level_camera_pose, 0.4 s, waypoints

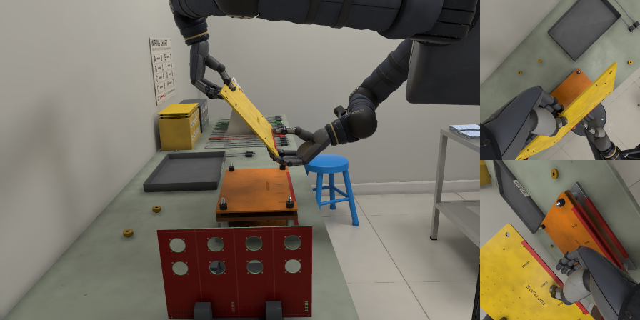R 78 246 977, -95 -29 -8, -30 92 23, 32, tips 15 23 124, 21 71 125, 4 71 125, -12 71 122, -28 74 110. L -33 111 976, 77 64 -3, 63 -75 -20, 0, tips 16 -40 124, 21 -54 126, 3 -52 124, -12 -49 121, -27 -50 109. Base. Camera 448, -1 29 96, 100 5 0
R519561494405471492470592523032t500500500i500500500m500500500r500500500l500500500 L492528494577564497563425480000t500500500i500500500m500500500r500500500l500500500 B500500500

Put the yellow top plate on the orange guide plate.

R517559494405471492470592524019t500506500i500491500m500492500r500492500l500493500 L492527494577564497563425480000t502461477i497529484m501508496r500504498l500499500
